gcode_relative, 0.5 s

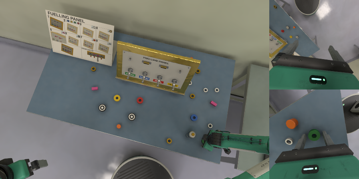R 213 -503 16, -2 -1 -100, -58 82 0, 59. L 441 237 634, 0 0 -100, 0 100 0, 110. Base. Camera 371 -102 1324, 24 -11 -97, -42 -91 0

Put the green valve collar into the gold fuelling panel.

T1 G91 G1 X-0.4 Y0.1 Z-0.1 A-0.1 B-0.3 C0.0 S29.7
